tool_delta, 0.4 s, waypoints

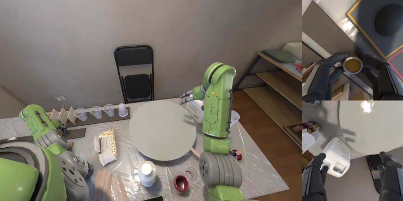R 244 481 412, 3 94 34, -99 -2 14, 126, tips 18 -74 147, 18 74 147, -18 74 147, -18 -74 147. L -624 755 349, 0 100 0, -59 0 -81, 20, tips 19 19 146, 18 -17 145, -18 -18 145, -18 18 146. Base. Camera 784, 0 75 66, 100 0 0

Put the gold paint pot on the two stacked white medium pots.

R500500500 L502502487500500499483t500496500i500505499m500505499r500494499
